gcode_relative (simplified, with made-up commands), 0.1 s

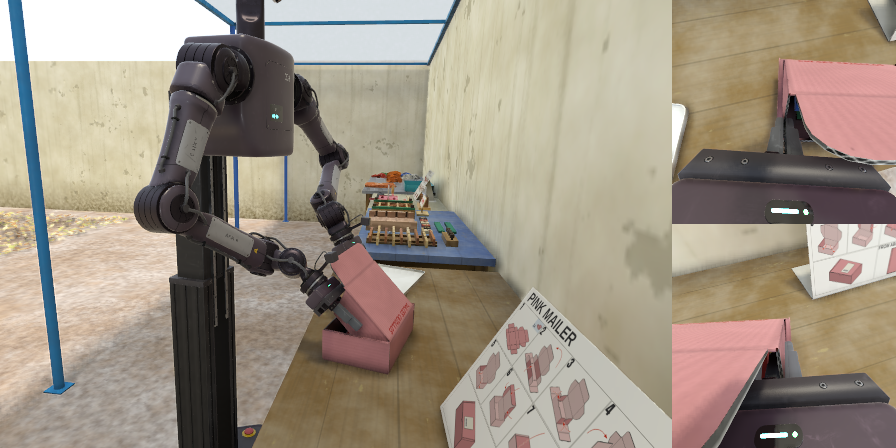R 380 -123 105, 80 -6 -60, -8 -100 0, 2. L 343 114 136, 54 -7 -84, -16 -99 -2, 2. Base. Camera 587 -1016 520, -28 94 -19, 96 29 2

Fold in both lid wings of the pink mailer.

T1 G91 G1 X0.0 Y0.0 Z0.0 A0.0 B0.0 C0.0 S0.3
T2 G91 G1 X-0.9 Y0.2 Z-3.4 A-0.3 B-0.3 C1.8 S0.4
